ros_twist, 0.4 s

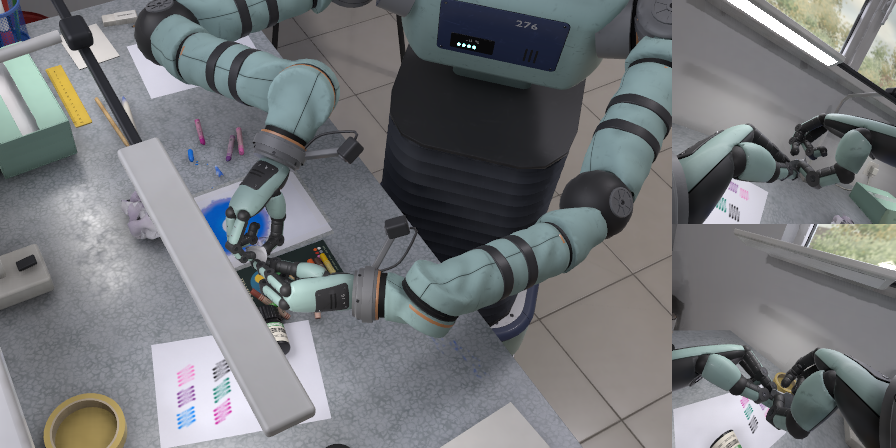R 654 -208 164, 42 19 -89, 82 -50 28, 4, tips 15 28 91, 15 52 92, 5 37 62. L 654 -201 156, -44 -87 -23, -86 48 -16, 0, tips 13 -37 105, 13 -46 106, 5 -38 53. Camera 1223 18 963, -62 -15 -77, -28 96 4

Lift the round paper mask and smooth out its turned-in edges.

right_twist: {linear: {x: 0.004, y: 0.002, z: 0.014}, angular: {x: 0.00, y: 0.00, z: 0.00}}
right_gripper: {position: 0.004}
right_thumb: {thumb_x: 0.000, thumb_y: 0.000, thumb_z: 0.000}
right_index: {index_x: 0.000, index_y: 0.000, index_z: 0.000}
right_middle: {middle_x: 0.000, middle_y: 0.000, middle_z: 0.000}
left_twist: {linear: {x: 0.000, y: 0.000, z: 0.000}, angular: {x: 0.00, y: 0.00, z: 0.00}}
left_gripper: {position: 0.000}
left_thumb: {thumb_x: 0.000, thumb_y: 0.000, thumb_z: 0.000}
left_index: {index_x: 0.000, index_y: 0.000, index_z: 0.000}
left_middle: {middle_x: 0.000, middle_y: 0.000, middle_z: 0.000}
